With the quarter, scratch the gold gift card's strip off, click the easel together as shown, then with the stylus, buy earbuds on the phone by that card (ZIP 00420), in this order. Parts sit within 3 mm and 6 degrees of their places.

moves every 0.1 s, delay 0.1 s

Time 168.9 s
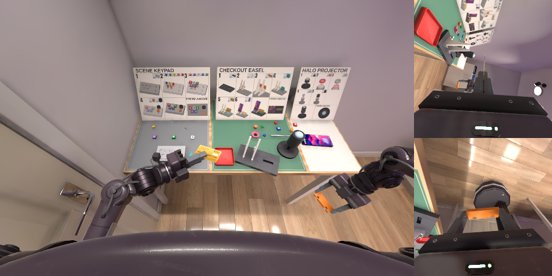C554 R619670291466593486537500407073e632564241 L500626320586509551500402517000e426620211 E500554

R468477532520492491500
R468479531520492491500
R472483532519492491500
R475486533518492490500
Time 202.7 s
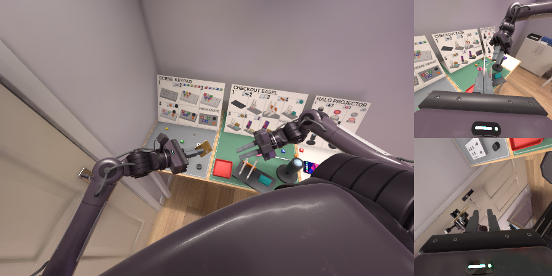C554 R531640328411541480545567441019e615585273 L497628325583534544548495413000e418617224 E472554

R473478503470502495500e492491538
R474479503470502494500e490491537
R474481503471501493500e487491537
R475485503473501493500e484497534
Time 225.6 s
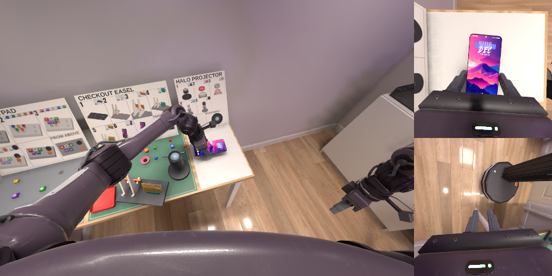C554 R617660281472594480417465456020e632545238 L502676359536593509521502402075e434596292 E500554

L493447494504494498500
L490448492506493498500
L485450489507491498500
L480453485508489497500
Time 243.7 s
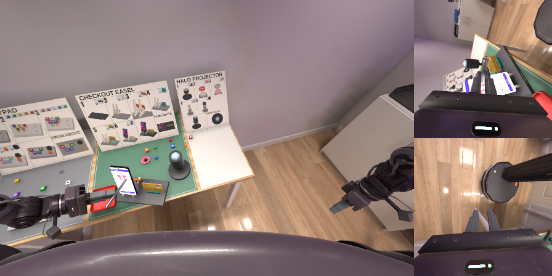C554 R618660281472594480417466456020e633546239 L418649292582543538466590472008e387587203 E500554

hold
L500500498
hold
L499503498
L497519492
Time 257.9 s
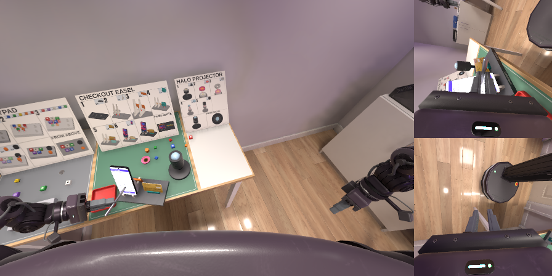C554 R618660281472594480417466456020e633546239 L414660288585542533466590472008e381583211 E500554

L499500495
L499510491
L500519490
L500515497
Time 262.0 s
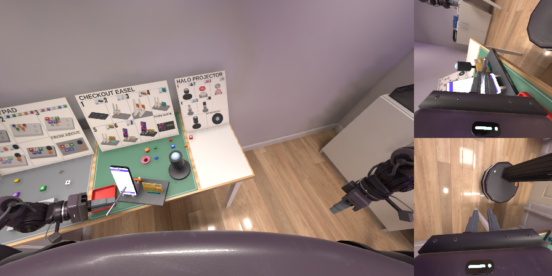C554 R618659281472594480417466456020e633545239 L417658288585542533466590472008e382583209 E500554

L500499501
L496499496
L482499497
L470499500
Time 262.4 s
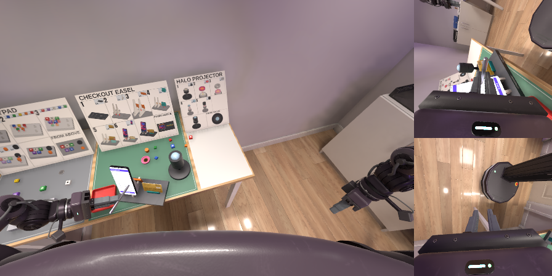C554 R618659281472594480417466456020e633546239 L418657288585542533466590472008e383583208 E500554

L478500504500501500500
L492501505
L499500501
L500499495
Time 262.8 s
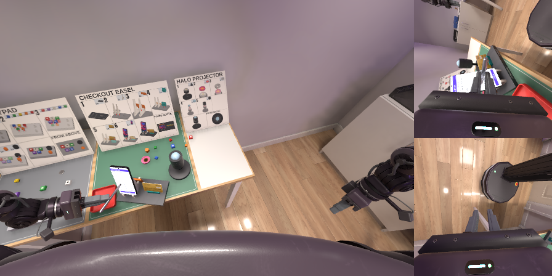C554 R618659281472594480417466456020e633546239 L410657290585542532466590472008e379580214 E500554

L501504493
L500509494
L499508500
L500504503
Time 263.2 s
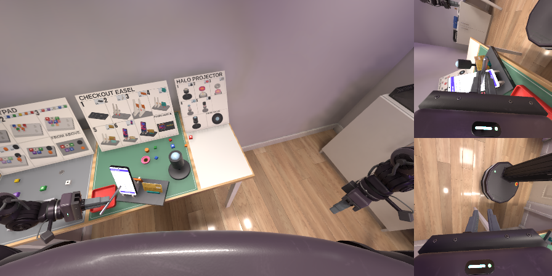C554 R618659281472594480417466456020e633545239 L410659288585542532466590472008e379580214 E500554

L500500500
L501500495
L509510490
L515519489
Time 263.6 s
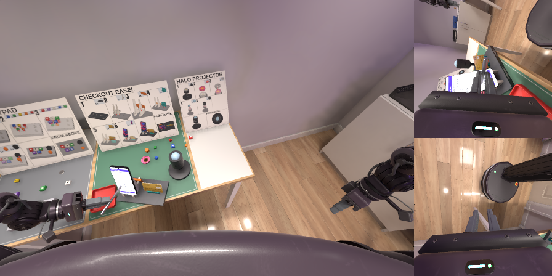C554 R618659281472594480417466456020e633546239 L410660288585542532466590472008e379581214 E500554

L511515496
L503506502
L499500500
L499498496
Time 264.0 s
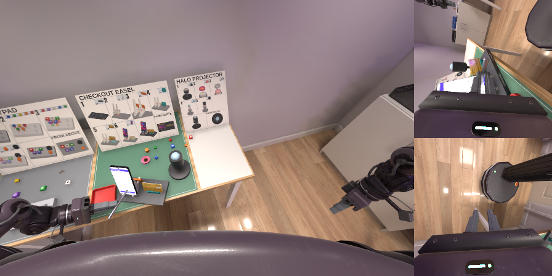C554 R618659281472594480417466456020e633546239 L414666286585542532466590472008e381584214 E500554

L500498495
L500499497
L500500501
L500501504
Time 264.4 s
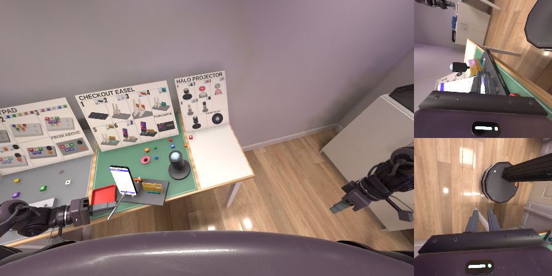C554 R618659281472594480417466456020e633545239 L414665285585542532466590472008e381583213 E500554

L500500501
L498497496
L492487500
L486479507
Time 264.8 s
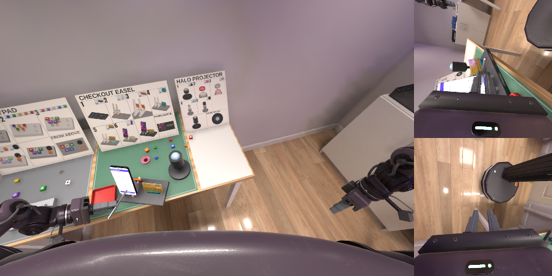C554 R618659281472594480417466456020e633546239 L414665285585542532466590472008e381583213 E500554

L490486508e494491506
L496496506e496496507
L500499501
L501497496
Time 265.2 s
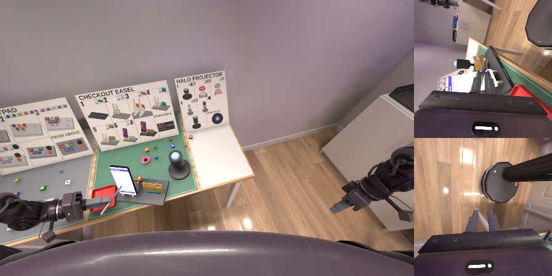C554 R618659281472594480417466456020e633545239 L410660289585542532466590472008e379580215 E500554

L509493496
L516489500
L512493503
L504499504
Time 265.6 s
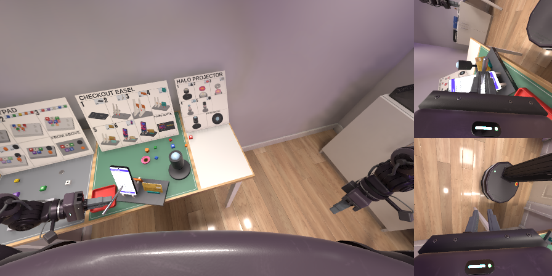C554 R618659281472594480417466456020e633545239 L413657288585542532466590472008e380581211 E500554

L500500501
L499501495
L499516489
L499528487
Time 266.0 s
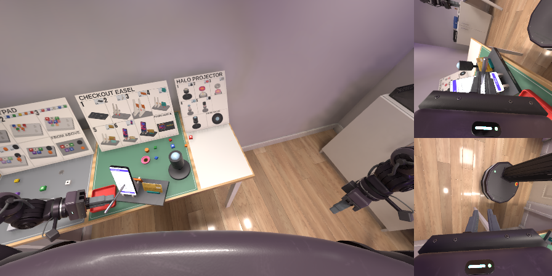C554 R618659281472594480417466456020e633546239 L414657288585542532466590472008e381581211 E500554

L499522494
L499509501
L500501500
L500498495
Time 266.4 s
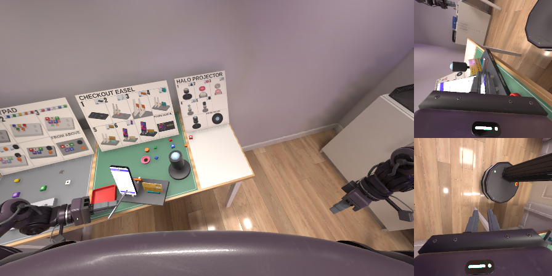C554 R618659281472594480417466456020e633545239 L414666286585542532467590472008e381583214 E500554

L500498495
hold
hold
hold
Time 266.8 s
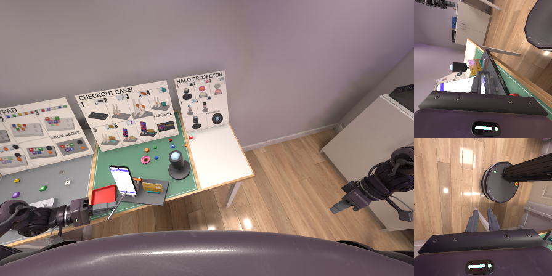C554 R618659281472594480417466456020e633545239 L414665285585542532466590472008e381583213 E500554

L500506497
L499511495
L499508499
L500504503500501500500
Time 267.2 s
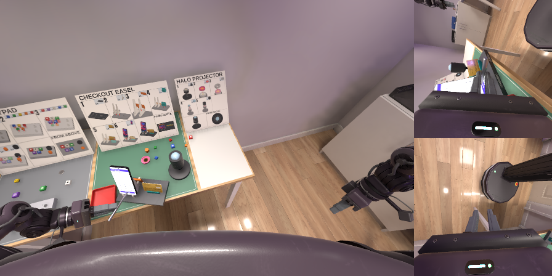C554 R618659281472594480417466456020e633545239 L414668284585542532466590472008e381584214 E500554

L500500500
L500498495
hold
hold
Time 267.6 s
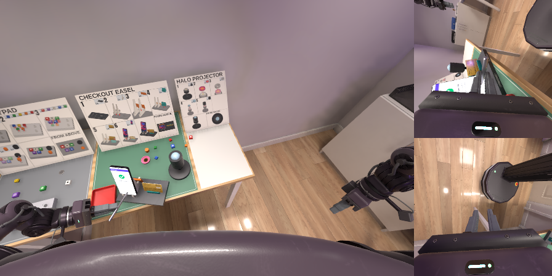C554 R618659281472594480417466456020e633545239 L414669284585542531466590472008e381584215 E500554

hold
hold
L504495489
L510489480501501501500
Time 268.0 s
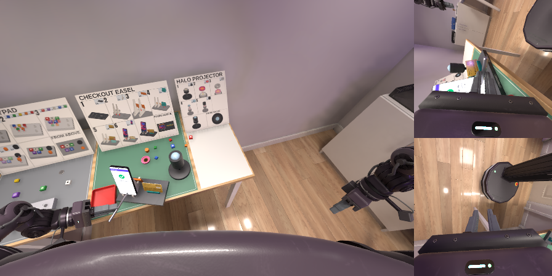C554 R618659281472594480417466456020e633545239 L414669284585542531466590472008e381584215 E500554

L524487482504502503500
L537485491507504505500
L543482500508505506500
L544479507510507508500e509498482
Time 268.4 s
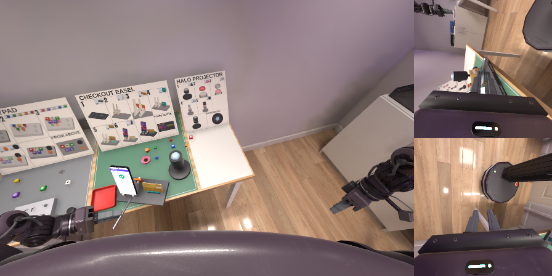C554 R618659281472594480417466456020e633545239 L424663278584544531461590478008e385582203 E500554

L540475513512509510500e505498490
L534472518514510511500e507508495
L527470524516512512500e502510505
L520468529517514513500
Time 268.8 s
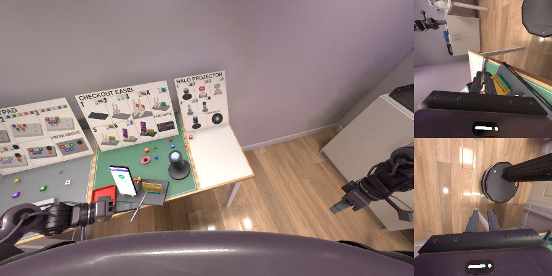C554 R618659282472594480417466456020e633546239 L442653284581552528446584500008e388583197 E500554

L512469534517516514500
L506472539517517514500
L502476542517518514500
L499480542517518513500
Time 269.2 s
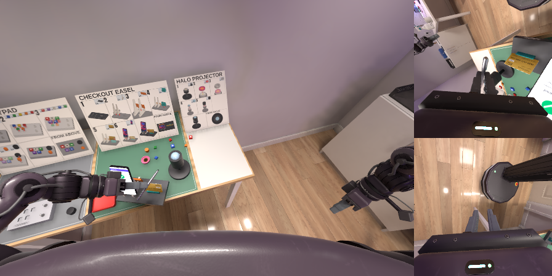C554 R618659282472594480417466456020e633546239 L448639299575562524434567535008e381582211 E500554

L497488535514514511500
L496495526510510508500
L496498521508509506500
L495499521507509506500e504510526
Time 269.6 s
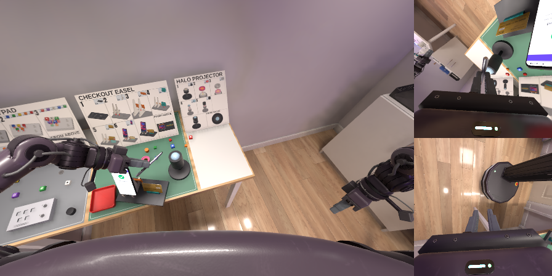C554 R618659281472594480417466456020e633545238 L448634313569569521435547560008e373572230 E500554

L495503526508510508500e513532528
L498509531509513509500e519539535
L500515534510515509500e520529541
L502523536510516509500e517513543
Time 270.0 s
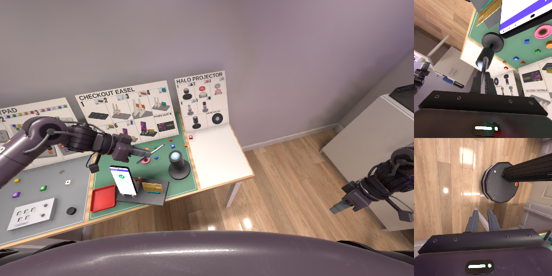C554 R618659281472594480417466456020e633545239 L446636327564574519443530576008e378582244 E500554

L504531535510515509500e518508542
L506537531509513508500
L508542525507511507500
L510544520506508505500
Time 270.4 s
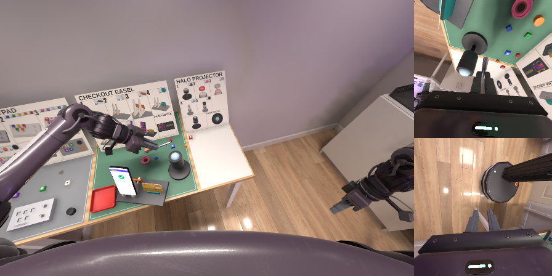C554 R618659281472594480417466456020e633545238 L448650342558580515460512591008e386588261 E500554

L511545518505506504500
L512546515504506504500
L512545512503505503500
L509539508502503502500
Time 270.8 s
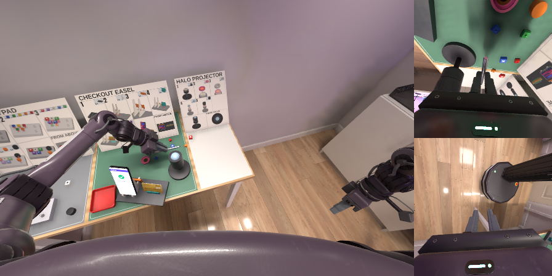C554 R618659281472594480417466456020e633545238 L453670351554583514471503596008e397594272 E500554

L505532505502501501500
L502523501
L500515499
L499507498500500500500
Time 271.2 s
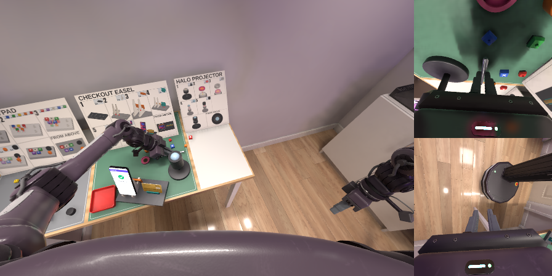C554 R618660281472594480417466456020e632545238 L455685353553584514474500597008e406598276 E500554

hold
hold
L499499499500500500513
hold
hold
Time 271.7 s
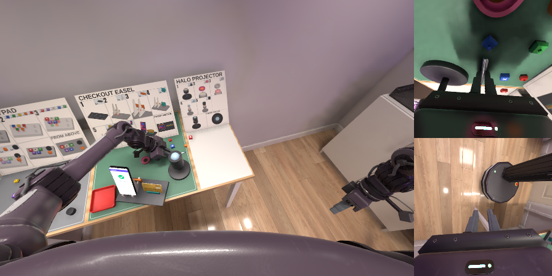C554 R618660281472594480417466456020e633545238 L455687353553584514475500597008e407598277 E500554

hold
hold
hold
L499497499
L497488498
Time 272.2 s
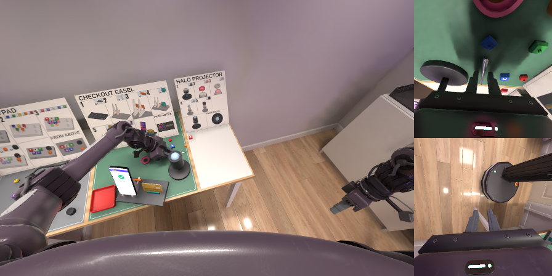C554 R618660281472594480417466456020e633545238 L455687353553584514474500597021e407598277 E500554

L495476497500500500539
L495467497
L495460498
L496456498
